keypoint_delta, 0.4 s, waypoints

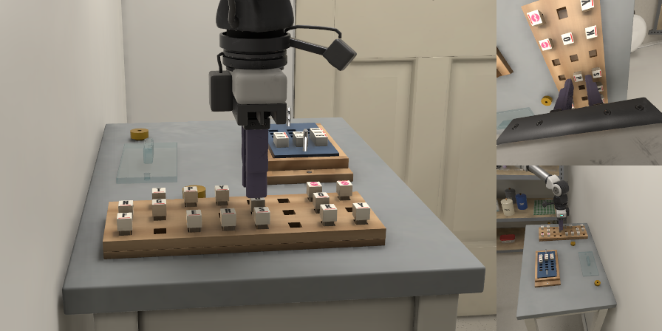R 6 252 752, 0 100 0, 12 0 -99, 24. Base. Camera 1168, 0 30 95, 100 0 0

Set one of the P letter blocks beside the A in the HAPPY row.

R500514501503501476497501523 B500500500
